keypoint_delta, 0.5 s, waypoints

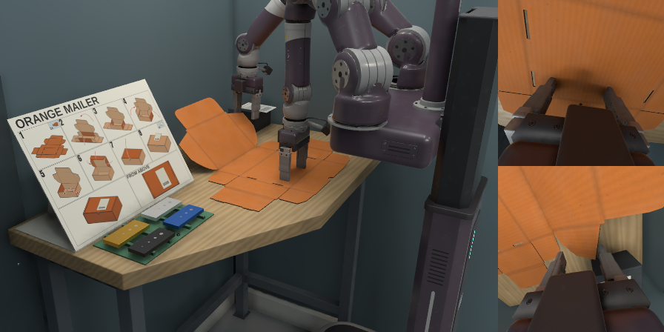R -4 489 1618, -2 100 -3, -79 0 61, 63. L 130 567 1332, 0 100 0, 51 0 86, 94. Base. Camera 582, 0 39 92, 100 -1 0

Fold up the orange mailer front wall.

R567469470483501517509500476 L500510499499500502499501502 B500500500
